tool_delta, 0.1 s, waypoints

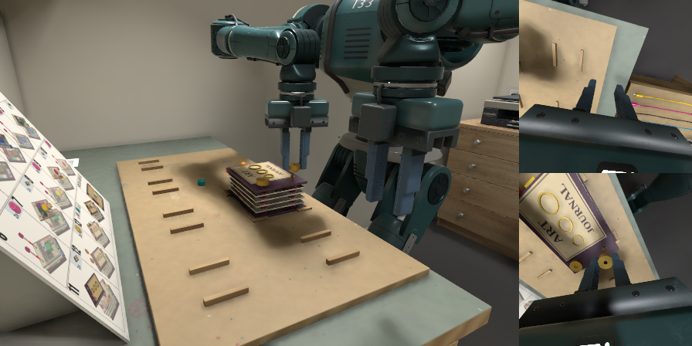R 67 183 595, 0 100 0, 99 0 13, 23. L 156 154 356, 0 100 0, 44 0 -90, 34. Base. Camera 1097, 0 32 95, 100 1 0

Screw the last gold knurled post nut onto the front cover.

R505499502500500500491 L500500500500500500500 B499500500
